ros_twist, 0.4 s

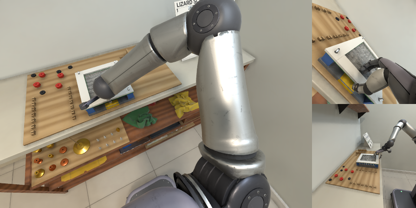R 523 -7 959, 10 1 -100, 100 0 10, 39, tips 13 14 105, 20 65 106, 5 65 105, -8 34 55. Base. Head -27 56. Camera 115 -33 1415, 51 -25 -83, -45 -89 0

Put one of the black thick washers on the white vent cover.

twist: {linear: {x: -0.001, y: 0.000, z: 0.056}, angular: {x: 0.00, y: 0.00, z: 0.00}}
gripper: {position: 0.039}
thumb: {thumb_x: 0.000, thumb_y: 0.000, thumb_z: 0.000}
index: {index_x: 0.000, index_y: 0.000, index_z: 0.000}
middle: {middle_x: 0.000, middle_y: 0.000, middle_z: 0.000}
ring: {ring_x: 0.000, ring_y: 0.000, ring_z: 0.000}
cmd_vel: {linear: {x: 0.000, y: 0.000}, angular: {z: 0.000}}
head: {pan: 0.00, tilt: 0.00}
